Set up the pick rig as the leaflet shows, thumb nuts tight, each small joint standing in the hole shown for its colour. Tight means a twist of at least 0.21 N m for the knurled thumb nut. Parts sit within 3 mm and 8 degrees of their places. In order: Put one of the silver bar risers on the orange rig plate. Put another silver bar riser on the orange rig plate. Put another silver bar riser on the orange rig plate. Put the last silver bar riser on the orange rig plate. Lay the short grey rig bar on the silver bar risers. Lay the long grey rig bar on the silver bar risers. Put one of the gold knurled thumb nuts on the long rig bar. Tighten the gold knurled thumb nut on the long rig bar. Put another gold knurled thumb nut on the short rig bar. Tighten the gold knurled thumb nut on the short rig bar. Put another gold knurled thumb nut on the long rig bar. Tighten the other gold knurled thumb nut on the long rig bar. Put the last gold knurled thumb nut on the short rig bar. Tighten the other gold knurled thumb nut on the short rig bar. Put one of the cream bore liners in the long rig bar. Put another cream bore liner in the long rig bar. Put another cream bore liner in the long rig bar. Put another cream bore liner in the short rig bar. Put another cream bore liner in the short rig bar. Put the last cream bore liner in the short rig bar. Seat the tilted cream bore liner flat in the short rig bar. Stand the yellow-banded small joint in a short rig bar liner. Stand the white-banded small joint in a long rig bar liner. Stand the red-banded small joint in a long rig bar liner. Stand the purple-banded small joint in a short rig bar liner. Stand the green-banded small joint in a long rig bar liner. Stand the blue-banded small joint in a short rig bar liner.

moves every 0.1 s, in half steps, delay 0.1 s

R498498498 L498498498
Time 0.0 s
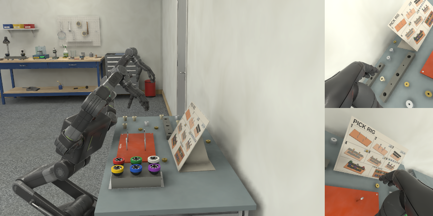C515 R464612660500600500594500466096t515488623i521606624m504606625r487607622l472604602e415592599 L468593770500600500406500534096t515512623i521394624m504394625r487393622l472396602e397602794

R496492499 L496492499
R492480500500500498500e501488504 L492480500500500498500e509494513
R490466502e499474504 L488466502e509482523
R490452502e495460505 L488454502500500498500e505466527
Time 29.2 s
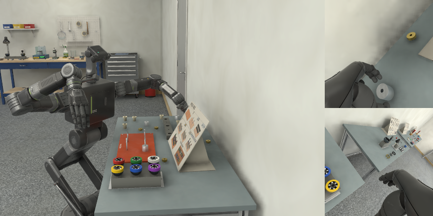C515 R415598553500600500544500410096t515488623i521606624m504606625r487607622l472604602e334586582 L551670734500600500402500518053t515488624i523419626m506419625r490460566l479461560e485601803

Lt500489500i500512500m500512500
L500500500t500490500i500506500m500510500
Lt500501500i500501500m500505500
Lt501494499i500504499m500502499l500500499
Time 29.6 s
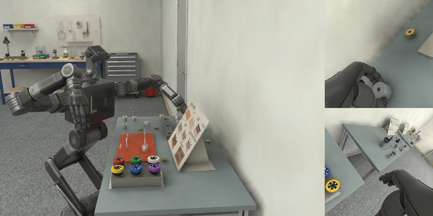C515 R415598553500600500544500410096t515488623i521606624m504606625r487607622l472604602e334586582 L551672734500600500402500518031t515478625i524431626m506432626r490460566l479461560e485601802

Lt501484496i499509498m500506497r500500497l500500497
Lt501483496l501500497
L498496500r500500497
L498488500t501483495i499510497m499509497r500500497l501499498
L498474500t502482495l501499498
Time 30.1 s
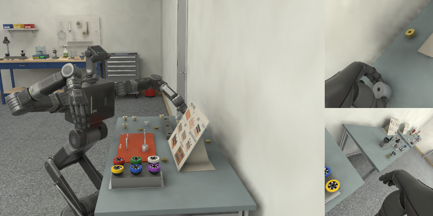C515 R415598553500600500544500410096t515488623i521606624m504606625r487607622l472604602e334586582 L551672734500600500402500518029t515476624i524432626m507432625r490460563l479461557e485601802

L498452498i499511497r500500497l500500498
L495430497r500500497l500500498
L486410491t502479494i498511497m500509497l500500498
L472400481500502500500t502477493i498512496m500510496r499499497l500499498
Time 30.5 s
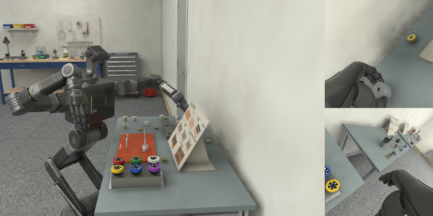C515 R415598553500600500544500410096t515488623i521606624m504606625r487607622l472604602e334586582 L550664733500600500402500518028t515476624i525433625m506433625r491460560l479460554e484600804

L452408465l500499498
L435424450500502500500
L420448438i498513497r500499499l500499499
L413472432500502500500
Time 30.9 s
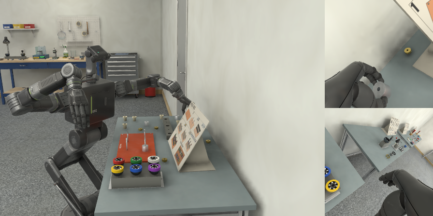C515 R415598553500600500544500410096t515488623i521606624m504606625r487607622l472604602e334586582 L542646727501600500402501519027t515475624i525433625m506433625r490459557l478459552e484598804

L411490430500502502500e525470462
L409500430500502502500i497513496r500498499
L407502431
L407506431500502502500
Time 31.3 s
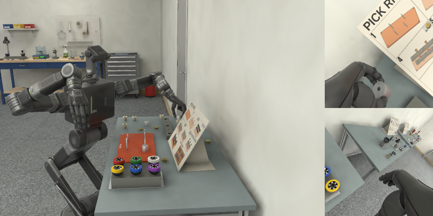C515 R415598553500600500544500410096t515488623i521606624m504606625r487607622l472604602e334586582 L521642711501600500402501520027t515475624i524433626m506433625r490457556l478458551e491591794

L409504430500504500500
L409506430e537460407
L409504430
L406504429500502502500
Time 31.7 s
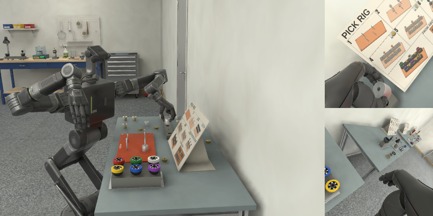C515 R415598553500600500544500410096t515488623i521606624m504606625r487607622l472604602e334586582 L505644698501600500402501522027t515475624i524433626m506433625r490457556l478458551e497586781

L407504431
L409504432e511472369
L409504430500502500500e501476363
L409504432e489482362
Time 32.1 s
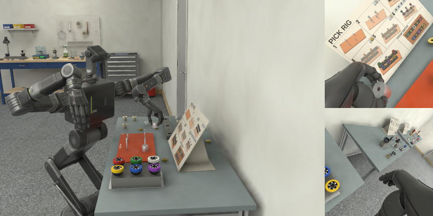C515 R415598553500600500544500410096t515488623i521606624m504606625r487607622l472604602e334586582 L483645681501600501403501522027t515475624i524433626m506433625r490457556l478458551e501578747

L409504432500502502500e477486366
L409502432498504500500e466490370
L409504434e457496376
L412504436
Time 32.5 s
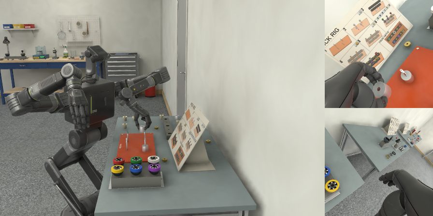C515 R415598553500600500544500410096t515488623i521606624m504606625r487607622l472604602e334585582 L464646667501600500403501524027t515475624i524433626m506433625r490457556l478458551e495576720

L422504444500502502500
L436500454
L455500470
L472500483
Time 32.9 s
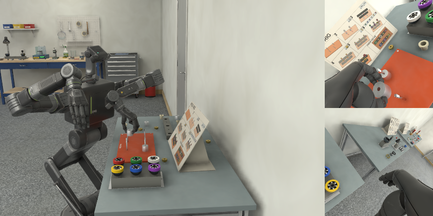C515 R415598553500600500544500410096t515488623i521606624m504606625r487607622l472604602e334586582 L450647656501600501403500525027t515475624i524433626m506433625r490457556l478458551e487577705

L488500492
hold
L500498502
hold
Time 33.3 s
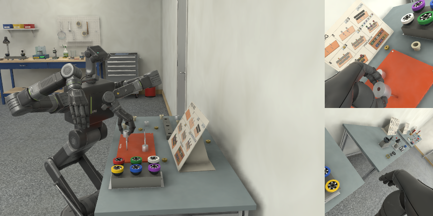C515 R415598553500600500544500410096t515488623i521606624m504606625r487607622l472604602e334586582 L447648653500600501403500525027t515475624i524433626m506433625r490457556l478458551e485578701

hold
hold
L501496504
hold
L501498504
L501498504
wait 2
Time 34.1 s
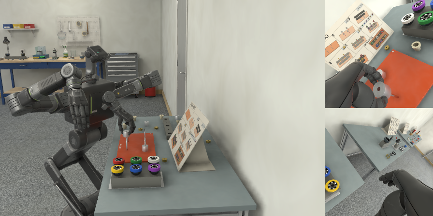C515 R415598553500600500544500410096t515488623i521606624m504606625r487607622l472604602e334586582 L447647653500600500403500525027t515475624i524433626m506433625r490457556l478458551e485578702

L499500504
L499504504498500500500
L499508504
L499508504
L498508502
